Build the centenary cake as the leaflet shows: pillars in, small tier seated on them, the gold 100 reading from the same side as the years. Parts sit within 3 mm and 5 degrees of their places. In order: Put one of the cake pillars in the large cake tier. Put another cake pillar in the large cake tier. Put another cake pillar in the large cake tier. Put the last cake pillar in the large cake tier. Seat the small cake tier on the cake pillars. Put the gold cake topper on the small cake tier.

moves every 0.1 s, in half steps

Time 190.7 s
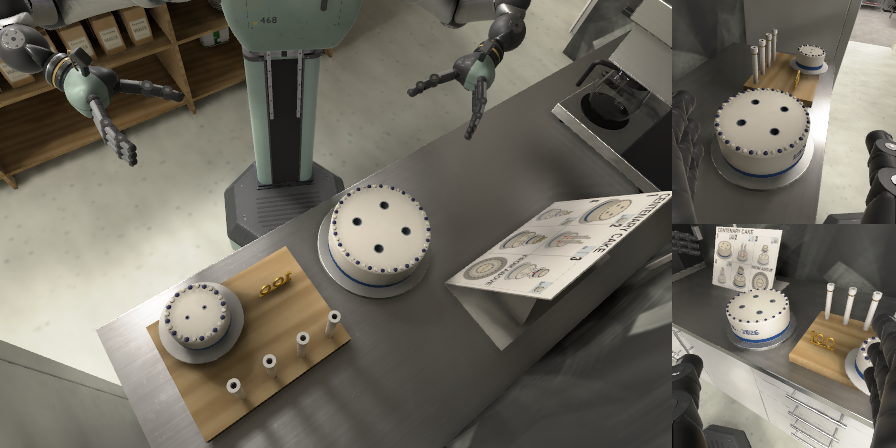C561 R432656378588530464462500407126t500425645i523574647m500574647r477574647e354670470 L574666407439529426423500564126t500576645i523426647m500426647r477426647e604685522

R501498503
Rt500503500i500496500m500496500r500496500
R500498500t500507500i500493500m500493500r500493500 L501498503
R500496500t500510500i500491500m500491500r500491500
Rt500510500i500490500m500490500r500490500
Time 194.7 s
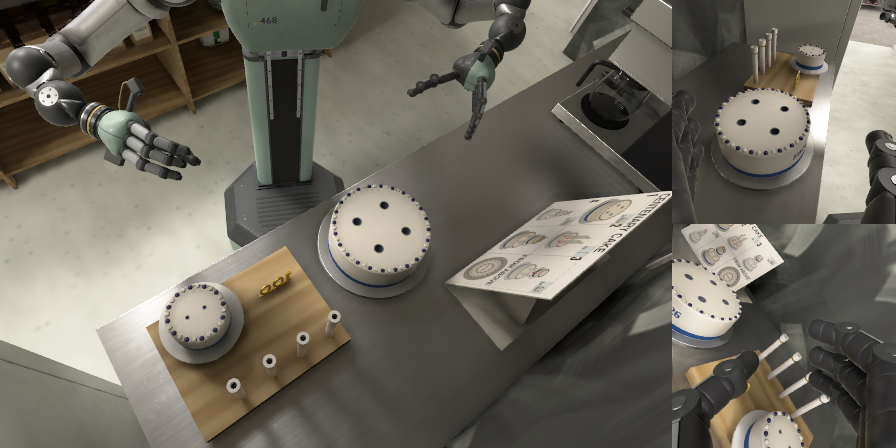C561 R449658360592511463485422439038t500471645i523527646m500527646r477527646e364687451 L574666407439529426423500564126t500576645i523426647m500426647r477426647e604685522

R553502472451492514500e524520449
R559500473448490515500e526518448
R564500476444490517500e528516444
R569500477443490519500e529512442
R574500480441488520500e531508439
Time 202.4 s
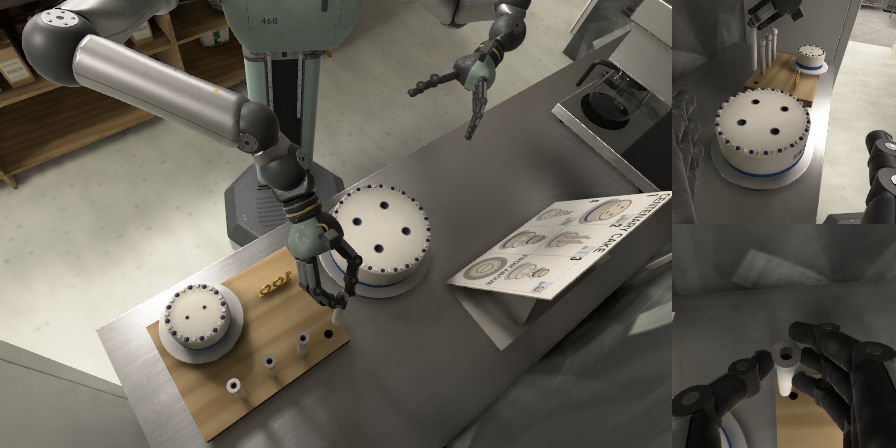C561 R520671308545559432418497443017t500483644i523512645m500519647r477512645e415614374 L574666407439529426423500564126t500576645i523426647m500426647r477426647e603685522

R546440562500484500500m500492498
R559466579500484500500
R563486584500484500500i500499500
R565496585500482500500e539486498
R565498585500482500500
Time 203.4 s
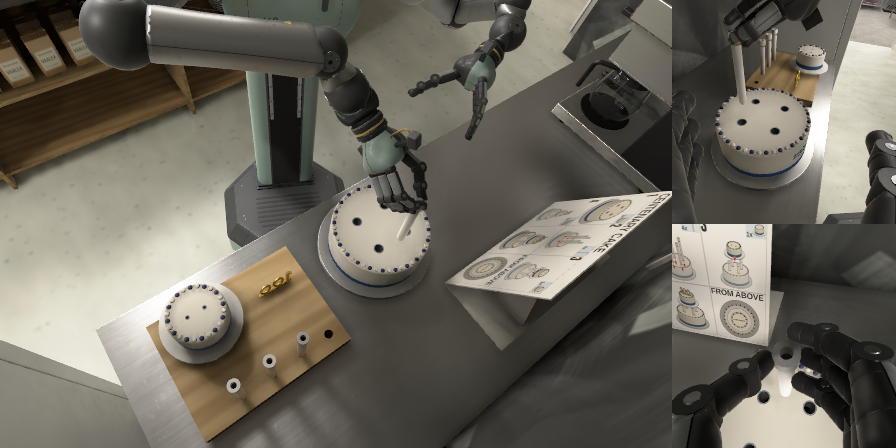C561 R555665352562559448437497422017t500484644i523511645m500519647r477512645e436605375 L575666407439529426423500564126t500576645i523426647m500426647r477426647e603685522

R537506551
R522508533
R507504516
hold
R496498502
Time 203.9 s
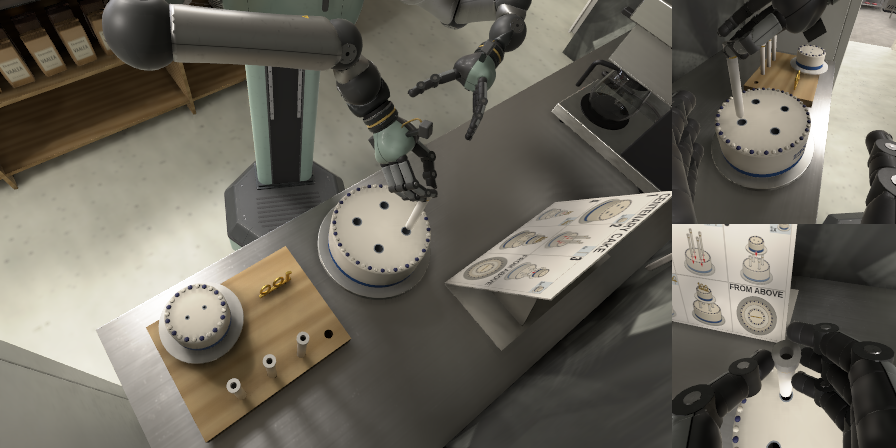C561 R559666358562559449438497421017t500484644i523511645m500519647r477512645e443605376 L575666407439529426423500564126t500576645i523426647m500426647r477426647e603685522

hold
R498502503498500499500m500491497r500499500
R497508508494500501500
R496516510493500503500
R497524508
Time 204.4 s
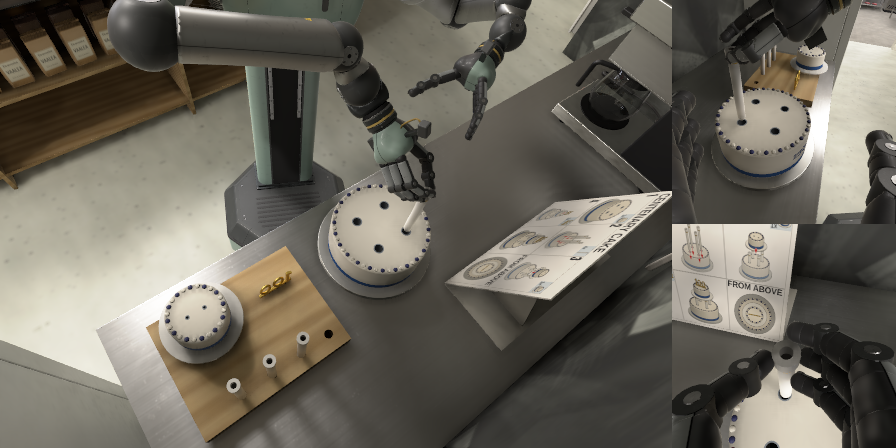C561 R559669359562558447438494422017t500484644i523511645m500518647r477511645e445606376 L575666407439529426423500564126t500576645i523426647m500426647r477426647e603685522

R497532505
R496540502
R496550502
R497560501
R498564503t500504499m500494498
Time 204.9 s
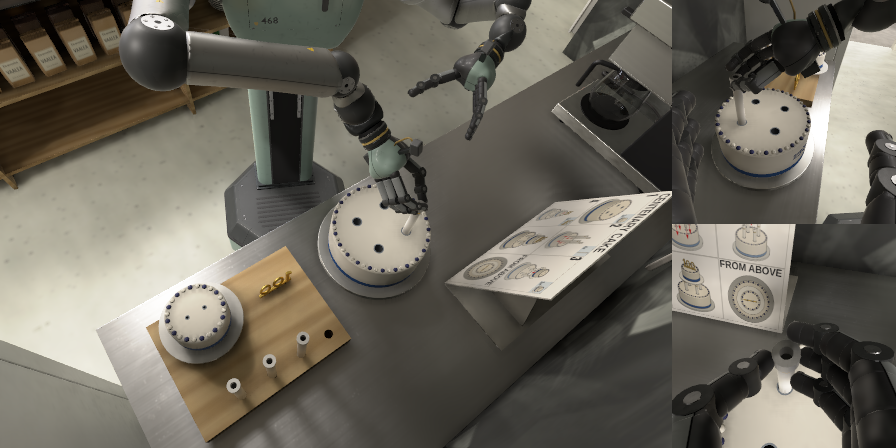C561 R559683359562558447438494422017t500484644i523511645m500519647r477511645e447613374 L575666407439529426423500564126t500576645i523426647m500426647r477426647e603685522

R498556503t500501500m500499500
R496538502t500499500m500501500
R496522502i500501500r500501500
Rt500499500i500502500m500501500r500502500
Rt500499500
Rt500496500i500505500m500504500r500505500
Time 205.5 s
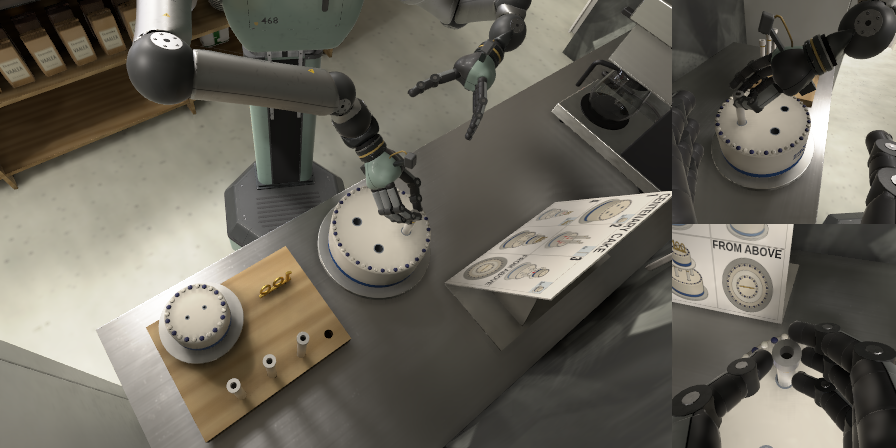C561 R559691359562558447438494422020t500482644i523513645m500521647r477513645e447619373 L575666407439529426423500564126t500576645i523426647m500426647r477426647e603685522

Rt500496500
Ri500506501m500502500r500506501
Rt500497500i500505501m500499499r500505501
R496494502t500497500i500505501m500499499r500505501
R491482506500502500500t500494501i500507501m500503500r500507501
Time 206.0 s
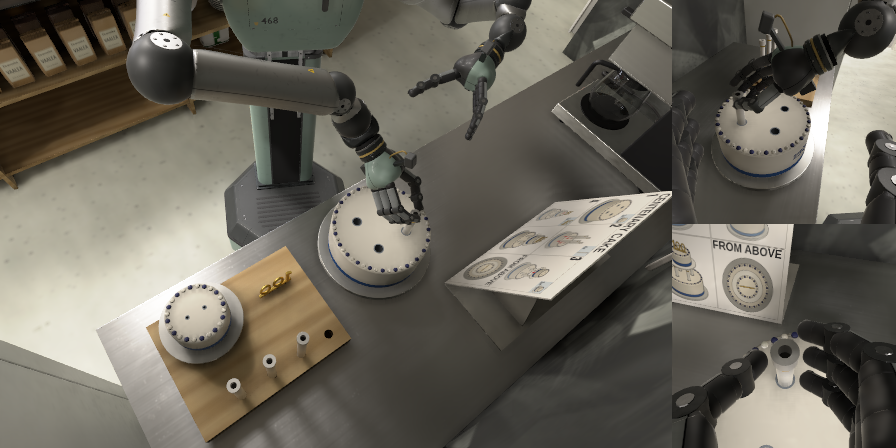C561 R559691359562558447438494422027t500477645i523520646m500522647r477520646e447619373 L575666407439529426423500564126t500576645i523426647m500426647r477426647e603685522

R484468511500504500500t500494501i500507501m500505500r500507501
R467450508500508500500t500495500m500504500
R452444494500510500500i500503500r500503500e475458506
R438466464500514500500
R429488440501516498500
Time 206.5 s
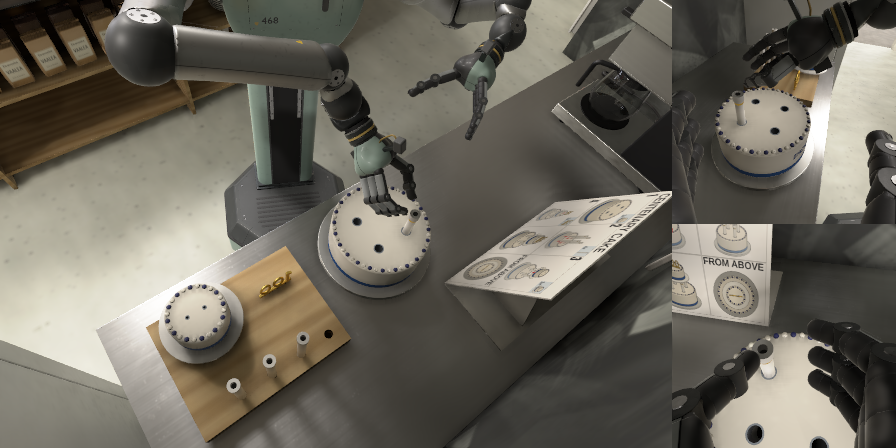C561 R549680357557558442432494427037t500472645i523527647m500527647r477526647e441611374 L575666407439529426423500564126t500576645i523426647m500426647r477426647e603685522

R427502429503518499500
R426506426500518500500
R427506429500520500500
R427504431501520498500
R429504432501520498500
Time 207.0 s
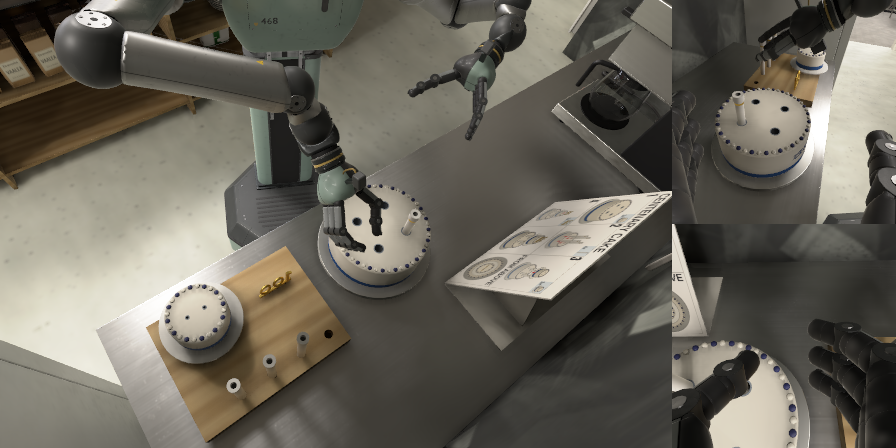C561 R530681337547558434420496440037t500471645i523527647m500527647r477527647e425613373 L575666407439529426423500564126t500576645i523426647m500426647r477426647e603685522

R427506429500520500500
R428506427500518500500
R429504428500518500500
R427504429500518500500
R428506430500514500500
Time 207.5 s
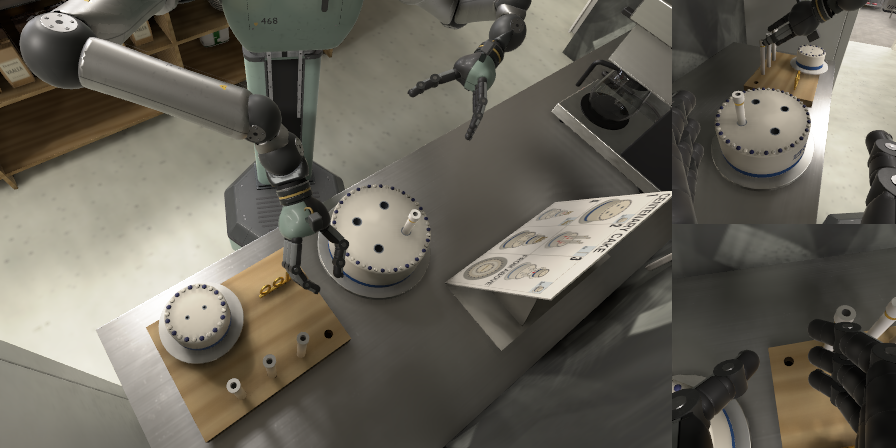C561 R510683316535559427411496455037t500471645i523527647m500527647r477527647e412616375 L575666407439529426423500564126t500576645i523426647m500426647r477426647e603685522

R438510433501512498500e467508508
R452516442501508498500
R473520460500504500500
R489518476
R496508491
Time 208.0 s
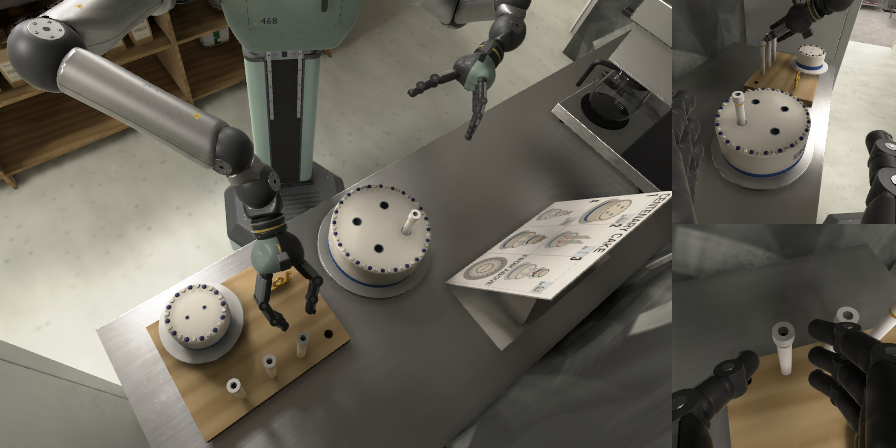C561 R500688302530559425408497460037t500471645i523527647m500527647r477527647e408619375 L574666407439529426423500564126t500576645i523426647m500426647r477426647e603685522

hold
hold
hold
R503506492498500499500t500502500i500498500m500497500r500498500
R508514484i500499500m500499500r500499500
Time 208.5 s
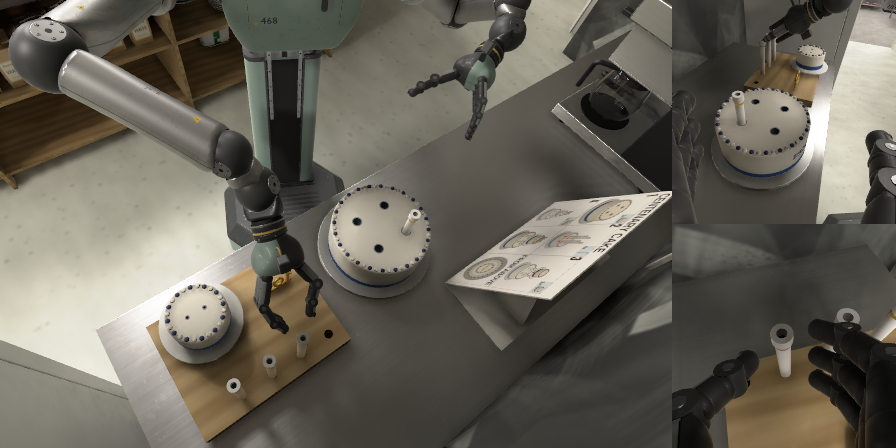C561 R500689301531559425408497460037t500471645i523527647m500526647r477527647e408620375 L574666407439529426423500564126t500576645i523426647m500426647r477426647e603685522

R510520480t500505499i500497499m500497499r500497499
R512518477t500502500i500498500m500499500r500498500
R508516479t500502500m500498500
R507512485t500500501m500500501
R503506492t500503500i500497500m500496500r500497500
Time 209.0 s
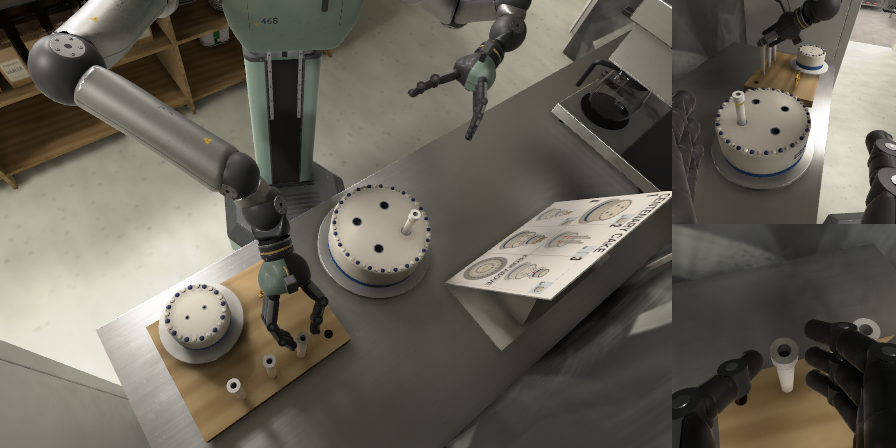C561 R503694295531559425408497460031t500475645i523524646m500524647r477524646e413623373 L575666407439529426423500564126t500576645i523426647m500426647r477426647e603685522

R499502494t500504500i500495500m500495500r500495500
R498500499t500505500m500495500
Rt500505500i500495500m500495500r500495500
Rt500505500i500495500m500495500r500495500
Rt500505500i500495500r500495500
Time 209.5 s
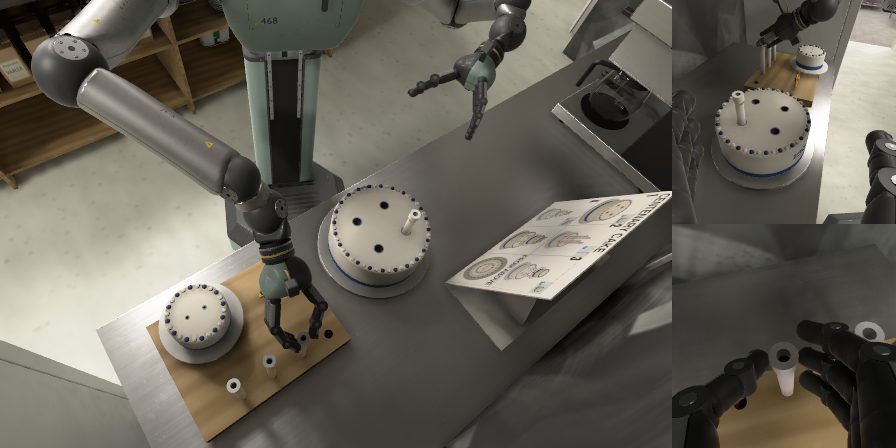C561 R504694294531558425408497460020t500480645i523518646m500518647r477518646e414624373 L575666407439529426423500564126t500576645i523426647m500426647r477426647e603685522

R496496502t500502500i500500499m500499500r500500499
R496478502500498500500t500504498i500500499m500497498r500500499
R497452501500496500500t500507497i500499499m500495498r500499499
R499424502500492500500
R500404507500490500500t500506498i500497500m500493498r500497500
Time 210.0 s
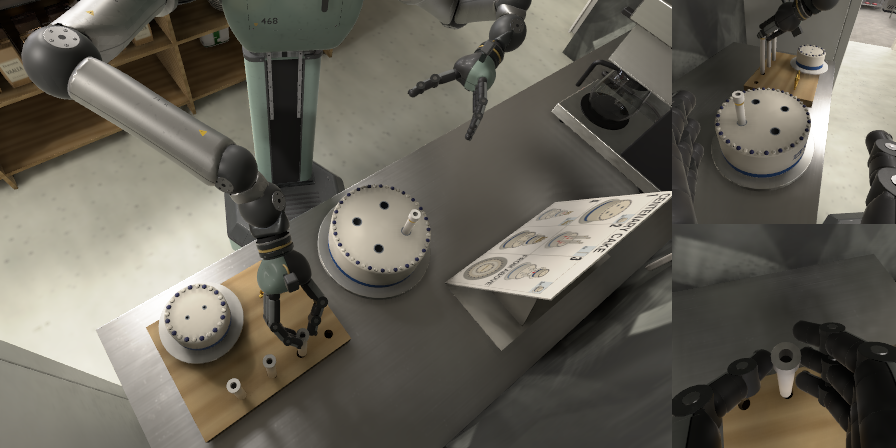C561 R504685294533558426410497457017t500483644i523515645m500519647r477515645e411619374 L575666407439529426423500564126t500576645i523426647m500426647r477426647e603685522

R508396521500488500500m500492498
R518404539500486500500
R531430564500484500500m500491498
R543458583500484500500i500499500m500491497r500499500
R549478592500482500500e508476505
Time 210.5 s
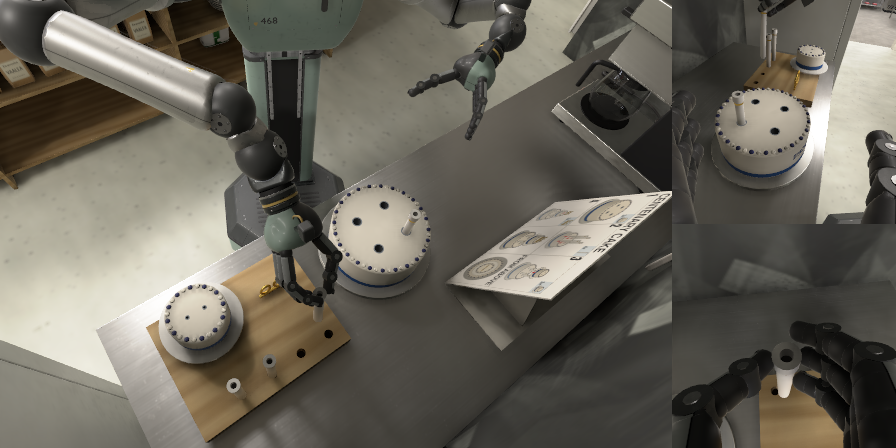C561 R511664308543558431416497446017t500484644i523513646m500519647r477513646e408608378 L574666407439529426423500564126t500576645i523426647m500426647r477426647e603685522

R550494594500482500500e512482503
R549498596500482500500e514488500
R547498595500482500500e517488499
R549496596501482498500
R549498596503482499500
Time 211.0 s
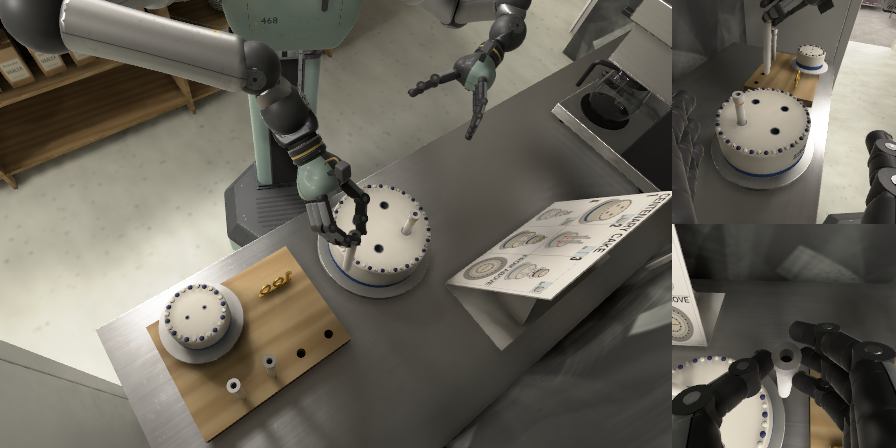C561 R525664334554558439427496432017t500484644i523513646m500518647r477513646e412603378 L575666407439529426423500564126t500576645i523426647m500426647r477426647e603685522

R549498596502482501500
R549498596500484500500
R549500596500486500500
R550498594500486500500
R548498593500486500500e563478504
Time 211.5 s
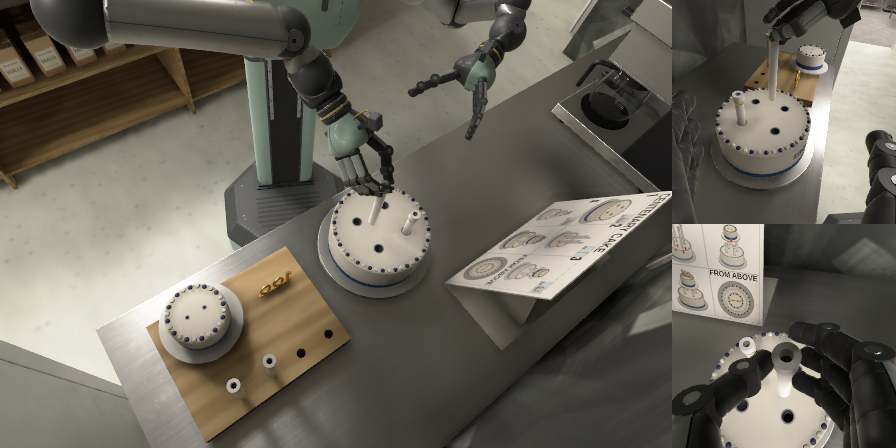C561 R539664361562559448438496422017t500484644i523513646m500518647r477512645e425600378 L575666407439529426423500564126t500576645i523426647m500426647r477426647e603685522

R541500582500490500500e563478509
R531506564
R517510541t500505499m500490497
R506504520501498498500
R499500506
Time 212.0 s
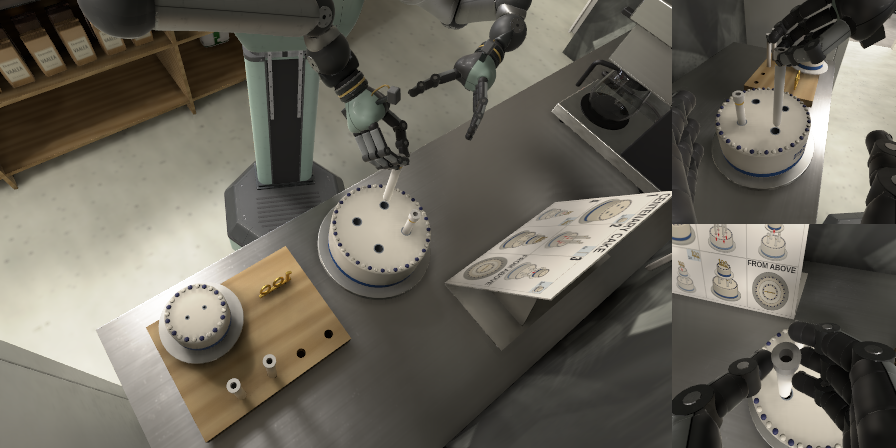C561 R547666375564559451441497419017t500483644i523513646m500518647r477512645e438596379 L575666407439529426423500564126t500576645i523426647m500426647r477426647e604685522

hold
hold
R501506503499500502500
R503514502496500502500
R501520503496500502500
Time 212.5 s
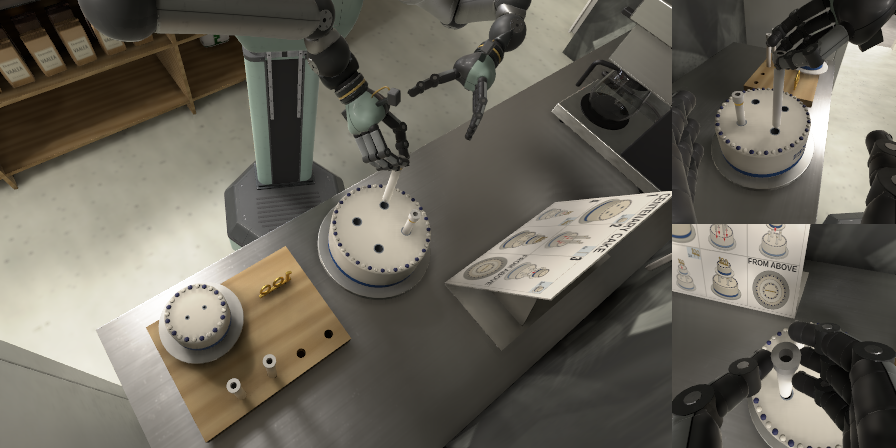C561 R548667375564559451442495419017t500483644i523513646m500518647r477512645e439597379 L575666407439529426423500564126t500576645i523426647m500426647r477426647e603685522

R499524502496500502500
R497526501
R498530503
R496540502
R498548503
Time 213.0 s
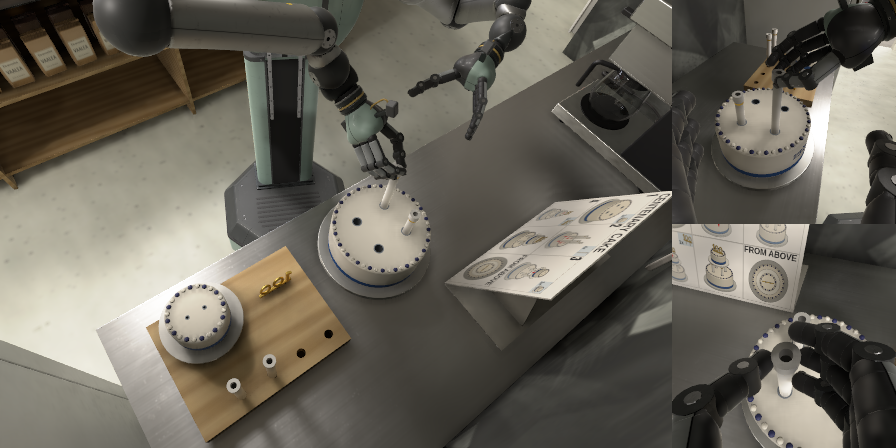C561 R548676375564559450442493419017t500483644i523513646m500518647r477512645e442602377 L575666407439529426423500564126t500576645i523426647m500426647r477426647e603685522

R496556502i500499500r500499500
R496560502t500504499m500492498
R496552502t500501500i500500499m500497499r500500499e512532491
R497536501t500499500i500501500m500501500r500501500
R498518503500500500500i500502500r500502500
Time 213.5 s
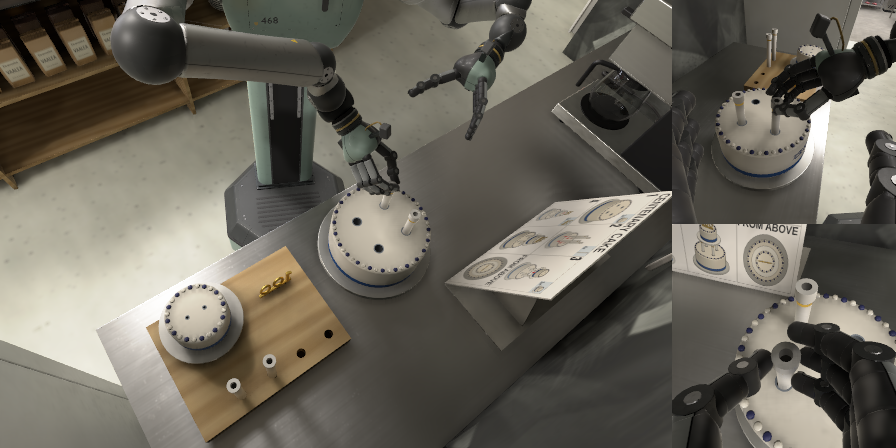C561 R548690375564559450442493419018t500483645i523512645m500519648r477512645e445611374 L575666407439529426423500564126t500576645i523426647m500426647r477426647e603685522

R498506503t500499500m500501500
Rt500499500i500502501r500502501
Rt500497499i500504500m500503499r500504500
Rt500495500i500507501m500504500r500507501
Rm500502499
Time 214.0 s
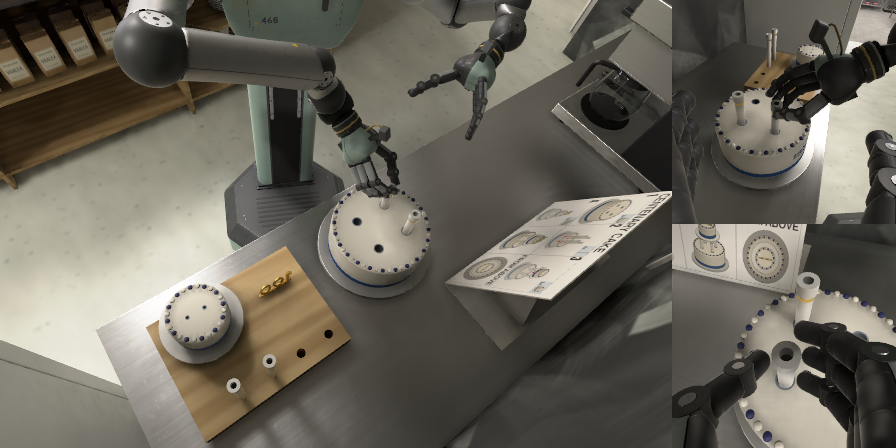C561 R548691375563559450442494419026t500479644i523518646m500523647r477518646e445612374 L575666407439529426423500564126t500576645i523426647m500426647r477426647e603685522

Ri500505501r500505501
R496496502
R491484506500502500500t500495500i500505500m500503500r500506500
R483468508500504500500t500494500i500506500m500505500r500506500
R468450502500508500500m500504500
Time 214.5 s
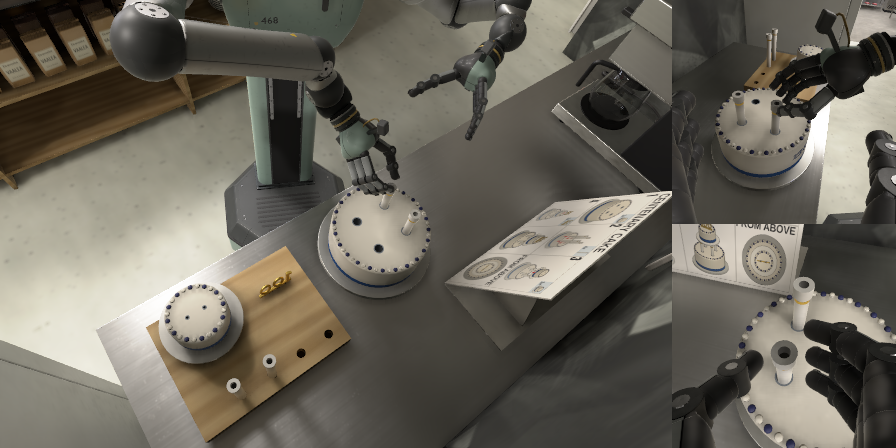C561 R546687376562559449440494420034t500473645i523525646m500526647r477525646e445609375 L575666407439529426423500564126t500576645i523426647m500426647r477426647e603685522

R451442484500512500500
R441462454501514498500
R436488425501518498500
R434502412500520500500
R437506412500520500500
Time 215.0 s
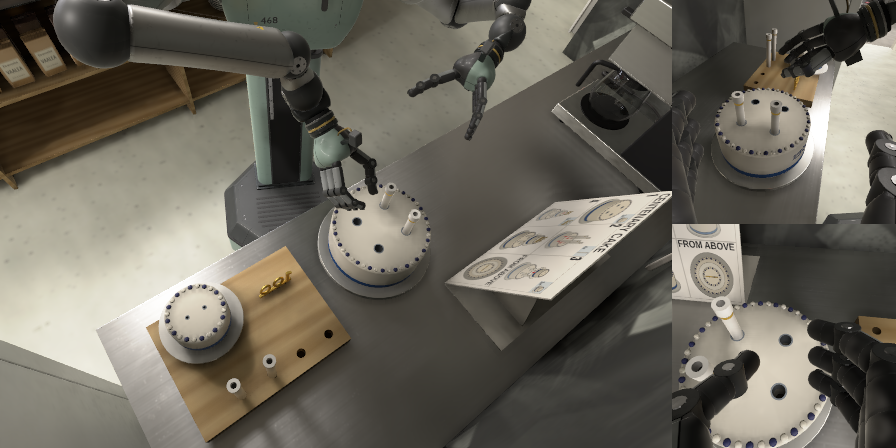C561 R529681358554559440428494431037t500471645i523527647m500527647r477527647e429605375 L574666407439529426423500564126t500576645i523426647m500426647r477426647e603685522

R437504412501520498500
R436504413500522500500e443510505
R437504416500522500500e456506506
R438502414498522499500e456510506
R437504412498522499500e459514505
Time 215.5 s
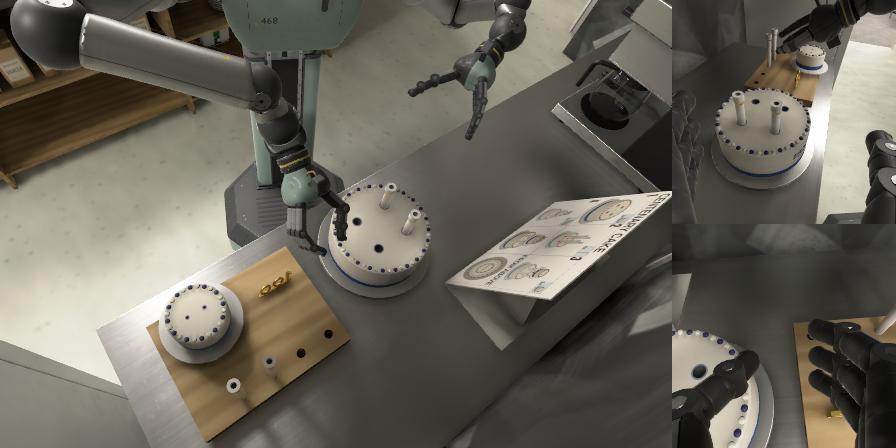C561 R512682334541558430416495446037t500471645i523527647m500527647r477527647e414609376 L575666407439529426423500564126t500576645i523426647m500426647r477426647e603685522

R436504413501522498500e465516504
R436504413501520498500e469512504
R434504412500520500500
R436502413498518499500
R437502412498516499500
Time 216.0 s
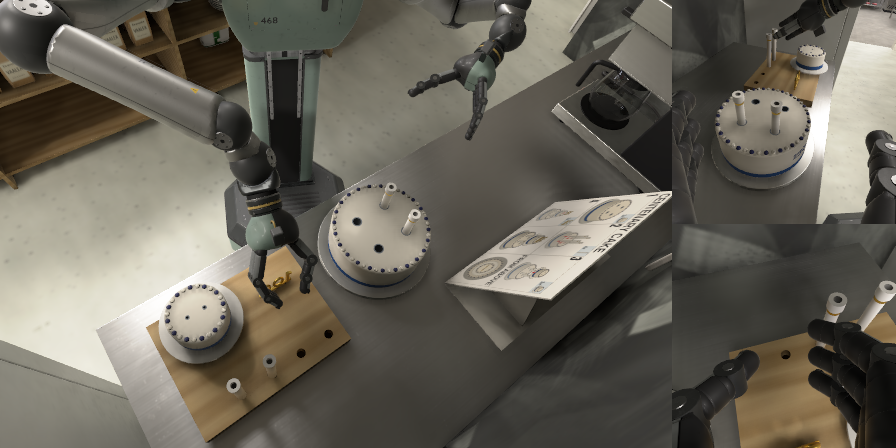C561 R495683309528559424407496463037t500471645i523527647m500527647r477527647e405612377 L575666407439529426423500564126t500576645i523426647m500426647r477426647e603685522

R442508415500514500500
R449514423500510500500
R467518444500506500500
R486520465
R497512486
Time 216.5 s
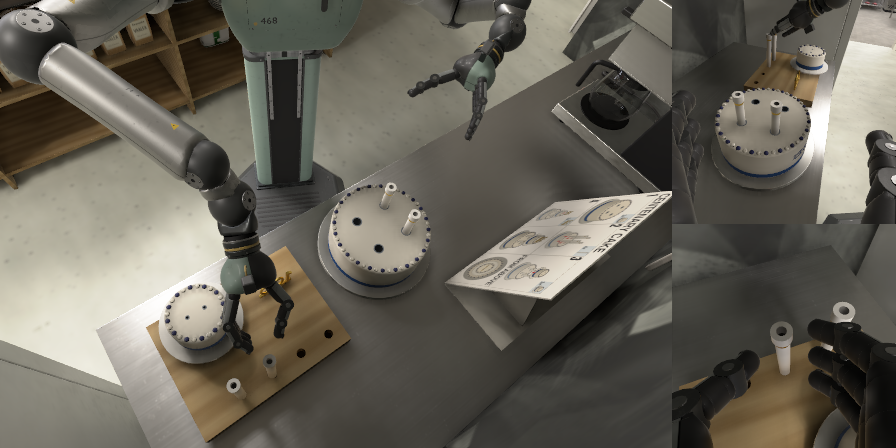C561 R486688292523559423405497469037t500471645i523527647m500527647r477527647e404617377 L574666407439529426423500564126t500576645i523426647m500426647r477426647e603685522

R498502499498500499500
R498498503
hold
R500498500t500501500i500498500m500498500r500498500
R504506493i500499500m500499500r500499500
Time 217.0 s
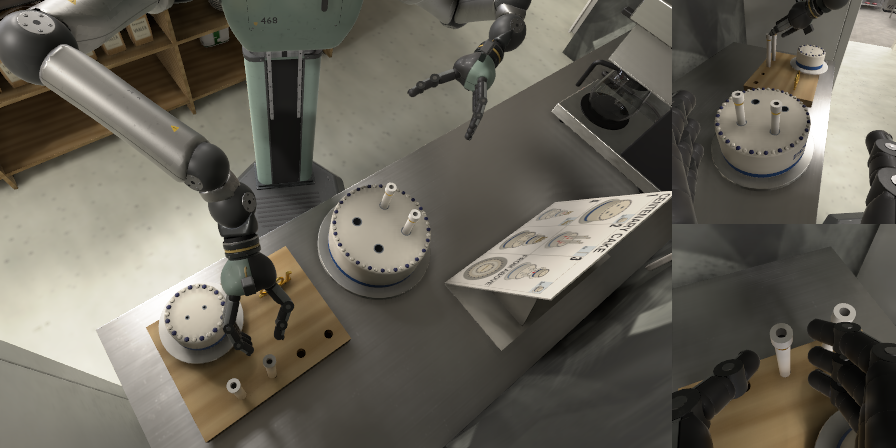C561 R487688292523559422405497469036t500472645i523526647m500526647r477526647e404617377 L574666407439529426423500564126t500576645i523426647m500426647r477426647e603685522

R507512485t500504499i500498499m500498499r500498499
R507518478t500502500i500498500m500498500r500498500
R508518476t500502500i500499500r500499500
R507516478t500500501m500500501
R503512483t500501500m500499500
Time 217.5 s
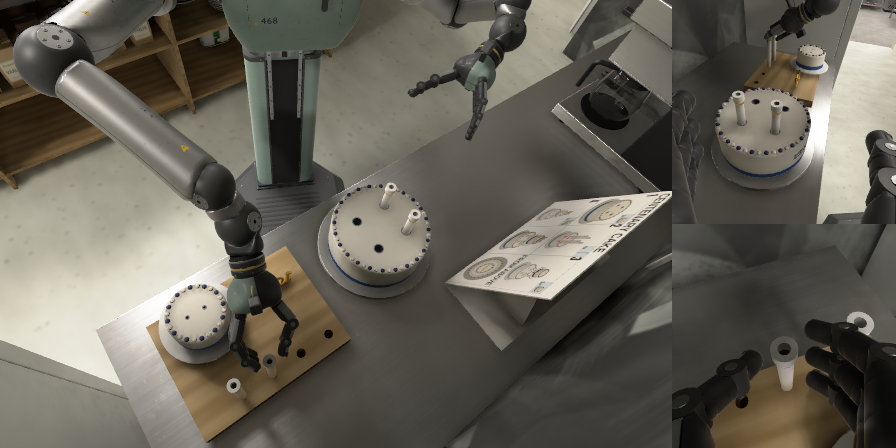C561 R489693286523559423405497469033t500474645i523524646m500525647r477524646e409620375 L575666407439529426423500564126t500576645i523426647m500426647r477426647e603685522

R502508489t500505499i500498500m500498500r500498500
Rt500503500m500497500
Rt500504500i500494500m500495500r500494500
R497498501t500504500i500496500m500495500r500496500
Rt500504500i500496500m500495500r500496500
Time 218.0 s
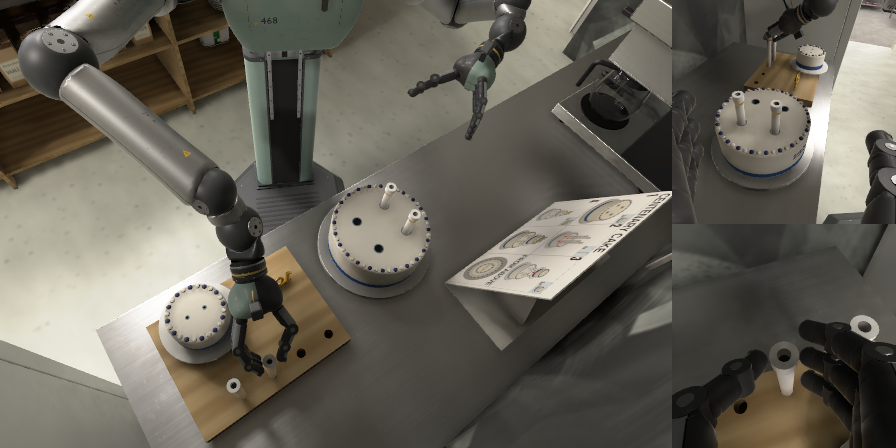C561 R489694284523559422405497469022t500479644i523520646m500519647r477520646e410621374 L574666407439529426423500564126t500576645i523426647m500426647r477426647e603685522

Rt500504500i500496500m500495500r500496500
Rt500504500i500496500m500496500r500496500
R498494503t500499500i500501500m500499499r500501500
R498476503500498500500t500503499i500500499m500498499r500500499
R497452501500496500500t500506498i500499499m500496498r500499499
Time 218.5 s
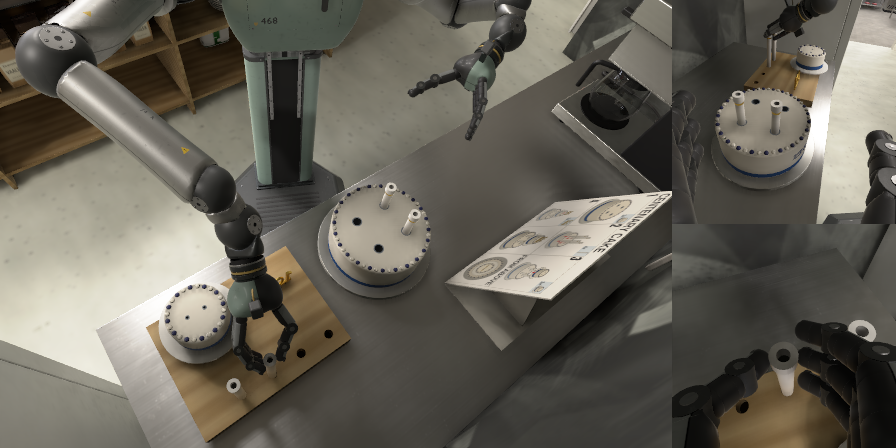C561 R490691284524559423405497468019t500481645i523517646m500518647r477517646e410620374 L575666407439529426423500564126t500576645i523426647m500426647r477426647e603685522

R499422502500492500500t500508497i500497499r500497499
R503402507500490500500m500495499
R515396521500488500500i500498500m500493498r500498500e489446517
R528408539500486500500t500504499m500492498e495450516
R548432558500484500500i500499500r500499500e500464512
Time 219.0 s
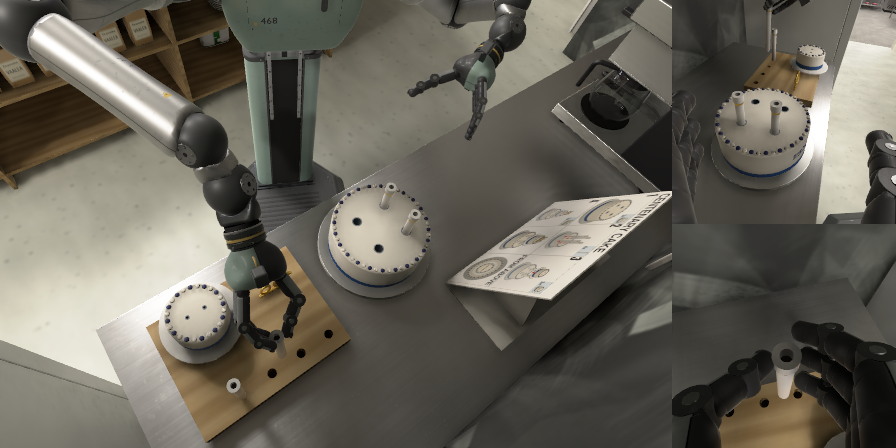C561 R494667290532558426409496458017t500484644i523515645m500518647r477514645e406608379 L574666407439529426423500564126t500576645i523426647m500426647r477426647e603685522

R561464576500484500500t500504499i500499500m500491497r500499500e508476505
R567484582501482498500t500505499e515480502
R569492583501482498500i500499500r500499500e519486500
R569498585500482500500
R569498585500482500500
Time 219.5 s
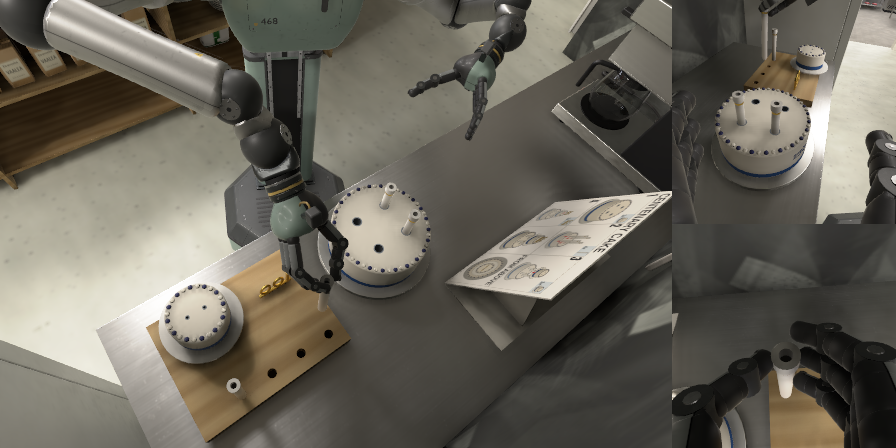C561 R514664313544558432418497443017t500483644i523513645m500518647r477513645e409603379 L575666407439529426423500564126t500576645i523426647m500426647r477426647e603685522

R570498588500482500500
R567498586500484500500
R569498585501486498500
R569498585501486498500
R565500581500488500500
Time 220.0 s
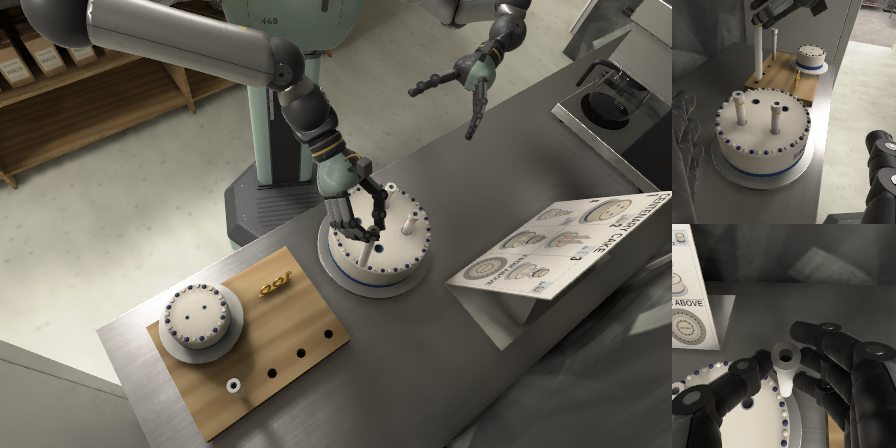C561 R534664336554558439427497432017t500483644i523513645m500518647r477513645e421600378 L575666407439529426423500564126t500576645i523426647m500426647r477426647e603685522

R560500577500490500500e561482500
R544504558500494500500
R528508539
R510508518
R500502504
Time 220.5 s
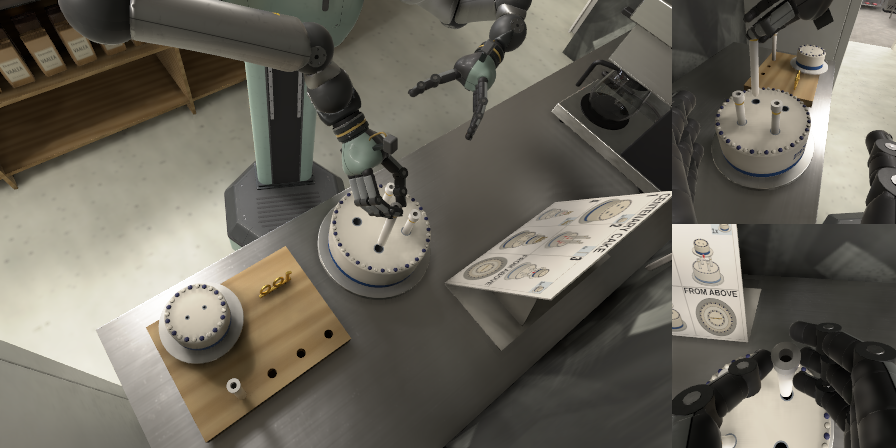C561 R543666347556559441429496430017t500483644i523513645m500518647r477513645e432598378 L575666407439529426423500564126t500576645i523426647m500426647r477426647e603685522

R497498501
hold
hold
hold
R501512503499500502500
